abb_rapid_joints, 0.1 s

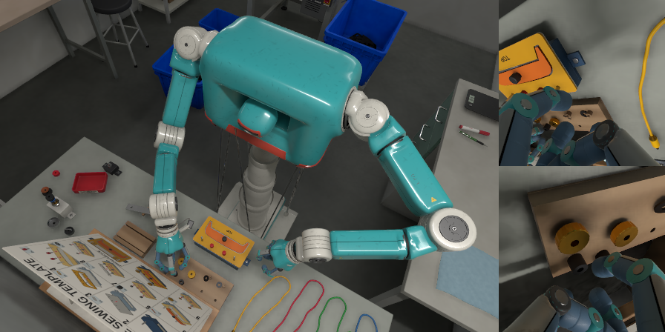R joints 33 5 -28 82 22 -70 -2, 545 -28 901, 45 38 -81, 62 51 59, 0, tips 0 24 85, 20 0 123, 0 18 123, -20 0 123. L joints 53 69 -71 120 78 -49 -9, 401 206 966, 16 -44 -88, -30 83 -47, 0, tips 0 -23 85, 20 0 123, 0 -18 123, -20 0 123. Torso joints 554. Base. Camera 680 231 1855, -51 -22 -83, -49 87 8
T_ROB_R: MoveAbsJ [33.0,4.8,-28.0,81.6,22.0,-69.6,-1.5], vmax, fine, tool0;
T_ROB_R: g_MoveTo 0.0;
T_ROB_R: Set_thumb [0.0,23.5,84.7];
T_ROB_R: Set_index [20.2,0.0,122.9];
T_ROB_R: Set_middle [0.0,18.0,122.9];
T_ROB_R: Set_ring [-20.1,0.0,123.2];
T_ROB_L: MoveAbsJ [53.4,69.2,-70.7,119.8,77.9,-48.5,-9.1], vmax, fine, tool0;
T_ROB_L: g_MoveTo 0.0;
T_ROB_L: Set_thumb [0.0,-23.3,85.5];
T_ROB_L: Set_index [20.0,0.0,123.4];
T_ROB_L: Set_middle [0.0,-18.3,123.1];
T_ROB_L: Set_ring [-19.6,0.0,122.8];
Set_torso [553.5];
Set_base [0.0,0.0,0.0];

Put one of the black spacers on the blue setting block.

T_ROB_R: MoveAbsJ [33.7,4.4,-28.1,78.7,22.6,-67.6,-2.7], vmax, fine, tool0;
T_ROB_R: Set_thumb [0.0,23.7,84.6];
T_ROB_R: Set_index [19.7,0.0,122.6];
T_ROB_R: Set_middle [0.0,18.1,122.8];
T_ROB_R: Set_ring [-19.5,0.0,123.0];
T_ROB_L: Set_thumb [0.0,-23.4,84.8];
T_ROB_L: Set_index [19.9,0.0,123.4];
T_ROB_L: Set_middle [0.0,-18.6,123.0];
T_ROB_L: Set_ring [-19.3,0.0,122.7];
